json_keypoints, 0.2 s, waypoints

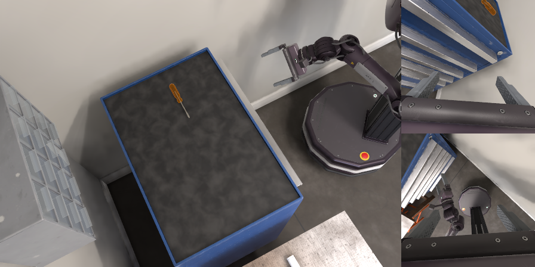R 438 73 1329, 0 0 -100, 0 -100 0, 110. L 460 240 950, 81 30 -50, 57 -57 59, 110. Camera 357 1026 2159, 21 -35 -91, -94 -31 -10
{"right": {"points": [437.8, 73.3, 1449.0, 437.5, 138.0, 1328.9, 437.7, 8.0, 1329.2]}, "left": {"points": [362.7, 204.4, 1010.9, 497.3, 202.7, 988.6, 422.9, 276.9, 912.2]}}

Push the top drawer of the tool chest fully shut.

{"right": {"points": [437.3, 73.5, 1448.2, 437.2, 138.3, 1328.1, 437.4, 8.3, 1328.3]}, "left": {"points": [353.3, 193.9, 1018.7, 488.0, 191.2, 996.6, 414.3, 266.1, 920.2]}}
